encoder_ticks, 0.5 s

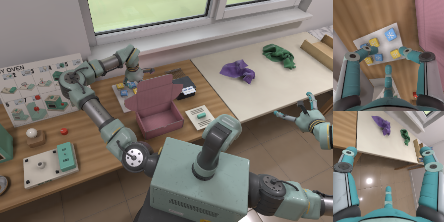R joints 69 85 -31 143 -134 90 -80, 435 -343 307, 86 11 -50, 25 -94 22, 142, tips 0 -82 147, 71 41 147, -71 41 147. L joints 124 64 -120 101 -109 94 -123, 499 402 153, 20 -2 -98, -61 -78 -11, 55, tips 0 35 147, 31 -18 147, -31 -18 147. Torso joints 270. Base. Camera -281 64 975, 62 13 -77, 28 -96 6
2828,3016,1698,3672,525,3073,1143,142,0,-82,147,71,41,147,-71,41,147,3462,2777,683,3199,803,3115,646,55,0,35,147,31,-18,147,-31,-18,147,270,0,0,2048

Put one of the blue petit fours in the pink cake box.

2828,3016,1698,3672,525,3073,1144,142,0,-82,147,71,41,147,-71,41,147,3345,2751,690,3143,873,2994,387,55,0,36,147,31,-18,147,-31,-17,147,270,0,0,2048
